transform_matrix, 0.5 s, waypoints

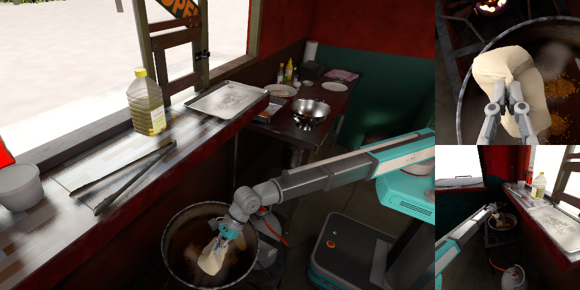R 533 797 898, 18 61 -77, 96 -27 0, 3. Camera 271 1164 1628, 47 -67 -57, -82 -57 0
matrix: 0.212 0.961 0.175 0.533 0.745 -0.275 0.608 0.797 0.633 0.002 -0.774 0.898; gripper: 0.003

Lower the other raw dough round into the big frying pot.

matrix: 0.212 0.961 0.176 0.533 0.745 -0.275 0.607 0.796 0.632 0.002 -0.775 0.840; gripper: 0.005
